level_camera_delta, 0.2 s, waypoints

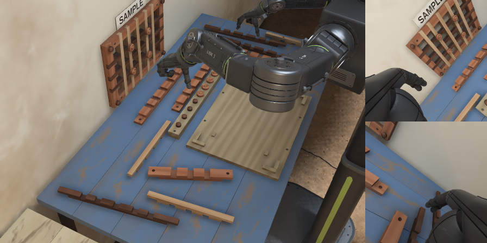R 297 975 1538, 0 100 0, -79 0 62, 81, tips 13 -11 103, 20 89 104, 5 90 105, -8 34 56, -18 32 50. L -11 777 956, 0 100 0, 79 0 -61, 81, tips 13 11 103, 20 -89 104, 5 -89 105, -8 -34 56, -18 -33 50. Base. Camera 1102, 1 71 71, 100 -1 0

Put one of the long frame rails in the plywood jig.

R501501501t500500500i500500500m500500500r500500500l501500500 L501499501t500500500i500500500m500500500r500500500l500500500 B500503502
